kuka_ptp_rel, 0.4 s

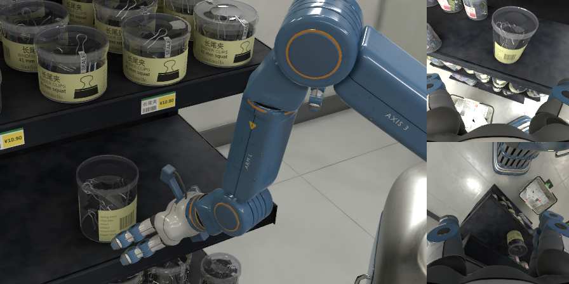R joints 1 7 14 127 -27 54 -59, 345 -158 1099, 0 0 -100, 0 100 0, 115, tips 0 -72 116, 15 70 117, -15 70 117. L joints -11 54 -19 121 -25 -44 95, 545 91 907, 71 -34 -61, -37 -93 9, 115, tips 0 91 100, 15 -88 106, -15 -88 106. Torso joints 230. Camera 243 987 1689, 20 -82 -54, -96 -28 7

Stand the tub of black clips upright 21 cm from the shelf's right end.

R: PTP_REL {A1 -0.02, A2 -0.17, A3 0.05, A4 -0.12, A5 0.15, A6 0.26, A7 -0.12}
L: PTP_REL {A1 4.22, A2 12.21, A3 0.92, A4 -6.30, A5 -3.71, A6 -20.67, A7 -4.73}
SET_torso({t1 -1.5})
